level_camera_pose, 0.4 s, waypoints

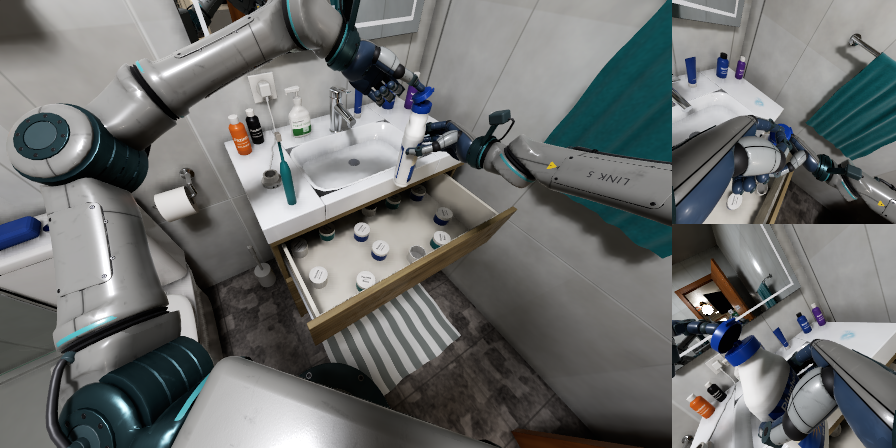R 187 297 491, -90 34 28, 30 0 96, 73, tips 14 2 123, 20 90 122, 4 89 123, -13 88 119, -28 85 105. L 141 178 437, 74 47 -48, -37 -31 -88, 0, tips 33 -78 95, 29 -110 116, 5 -29 74, -8 -26 68, -19 -28 64. Camera 1323, 0 79 62, 100 0 0
R547574373410534528530500596073t500500500i500500500m500500500r500500500l500500500 L535544359574547452463469412000t500500500i500500500m500500500r500500500l500500500

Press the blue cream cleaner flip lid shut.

R547574373410534528530500595058t504541492i500480501m500487498r500494500 L538548358573550453465469412000m500500501l501500500
